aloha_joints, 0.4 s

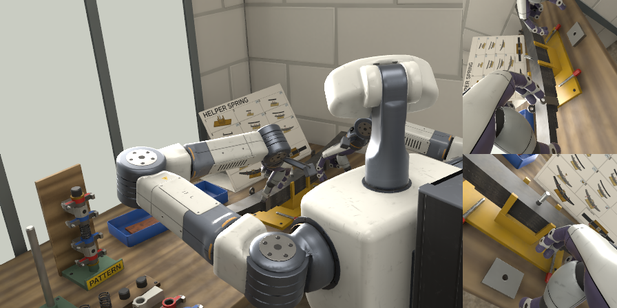R joints 50 66 -42 102 70 -67 11, 577 -356 899, 0 0 -100, 96 29 0, 67, tips 15 6 124, 23 88 125, 6 87 125, -10 40 66, -21 39 59. L joints 104 17 -95 110 61 -64 35, 511 -79 983, 36 17 -92, -48 88 -3, 66, tips 15 -6 124, 23 -88 125, 6 -87 125, -10 -40 66, -22 -39 60. Torso joints 609. Base. Camera -501 608 1598, 80 -46 -38, -52 -85 -9
[1.815, 0.301, -1.653, 1.919, 1.068, -1.118, 0.602, 0.69, 0.015, -0.006, 0.124, 0.023, -0.088, 0.125, 0.006, -0.087, 0.125, -0.010, -0.040, 0.066, -0.022, -0.039, 0.060, 0.880, 1.151, -0.736, 1.778, 1.218, -1.165, 0.200, 0.69, 0.015, 0.006, 0.124, 0.023, 0.088, 0.125, 0.006, 0.087, 0.125, -0.010, 0.040, 0.066, -0.021, 0.039, 0.059, 0.609, 0.000, 0.000, 0.000]

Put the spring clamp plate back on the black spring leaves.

[1.818, 0.319, -1.639, 1.938, 1.144, -1.040, 0.400, 0.69, 0.015, -0.006, 0.124, 0.023, -0.088, 0.125, 0.006, -0.087, 0.125, -0.010, -0.040, 0.065, -0.021, -0.039, 0.060, 0.809, 1.137, -0.762, 1.812, 1.148, -1.097, 0.255, 0.70, 0.015, 0.005, 0.124, 0.023, 0.089, 0.125, 0.006, 0.087, 0.125, -0.010, 0.039, 0.065, -0.021, 0.039, 0.059, 0.609, 0.000, 0.000, 0.000]
